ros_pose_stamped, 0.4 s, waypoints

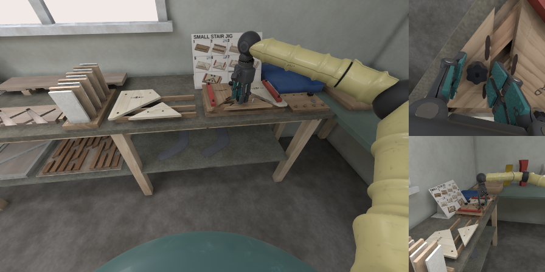R 813 -203 75, 0 0 -100, 89 46 0, 44. Base. Head -2 45. Camera 131 -4 495, 71 -3 -71, -4 -100 0
pose: {position: {x: 0.8127, y: -0.2034, z: 0.0747}, orientation: {x: 0.518, y: 0.855, z: -0.001, w: 0.003}}
gripper: {position: 0.0438}
base: {forward: 0.0000, left: 0.0000, turn_left: 0.000}
head: {pan: -0.041, tilt: 0.784}

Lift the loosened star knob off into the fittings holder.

pose: {position: {x: 0.8122, y: -0.2033, z: 0.0739}, orientation: {x: 0.821, y: 0.571, z: -0.002, w: 0.001}}
